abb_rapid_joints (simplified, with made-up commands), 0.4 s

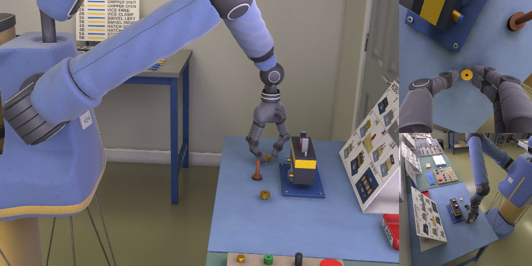R joints 125 5 -122 102 -55 28 -16, 709 111 32, 0 0 -100, -93 -36 0, 30, tips 0 -27 176, 15 25 178, -15 25 178. Torso joints 507. Base. Camera 500 -1492 680, -1 94 -34, 100 1 1
MoveAbsJ [124.8,5.3,-122.1,101.7,-55.4,28.1,-15.9], v10, fine, tool0;
g_MoveTo 29.6;
Set_thumb [0.0,-26.8,176.5];
Set_index [15.2,25.4,177.6];
Set_middle [-15.2,25.2,178.3];
Set_torso [506.5];
Set_base [0.0,0.0,0.0];

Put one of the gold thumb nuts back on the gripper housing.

MoveAbsJ [124.4,5.3,-122.2,101.9,-55.2,27.5,-15.7], v20, fine, tool0;
g_MoveTo 29.5;
Set_thumb [0.0,-27.2,176.0];
Set_index [15.2,25.6,177.6];
Set_middle [-15.2,25.6,178.6];
